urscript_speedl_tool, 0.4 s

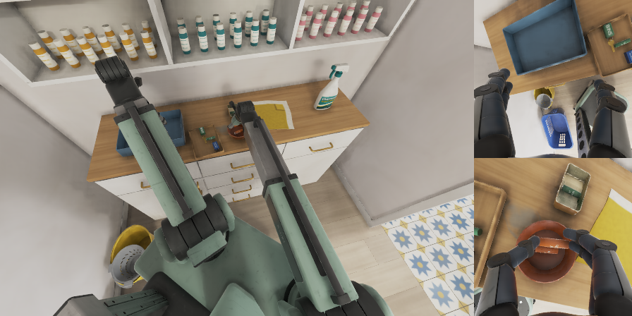R 1 678 659, -13 84 53, 79 -24 56, 40, tips 0 -29 146, 12 23 146, -12 32 147. L -354 478 492, -20 93 31, 97 24 -9, 126, tips 0 75 145, 12 -74 147, -12 -74 147. Camera 747, 0 84 54, 100 0 0

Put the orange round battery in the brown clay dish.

speedl(in_tool([-0.012, -0.001, 0.019, -0.03, -0.02, 0.00]), a=5) # right
rq_move(207) # right
set_thumb([0.000, -0.006, 0.001]) # right
set_index([0.000, 0.006, 0.001]) # right
set_middle([0.000, 0.003, 0.002]) # right
speedl(in_tool([0.000, 0.000, 0.000, 0.00, 0.00, 0.00]), a=5) # left
rq_move(0) # left
set_thumb([0.000, 0.000, 0.000]) # left
set_index([0.000, 0.000, 0.000]) # left
set_middle([0.000, 0.000, 0.000]) # left
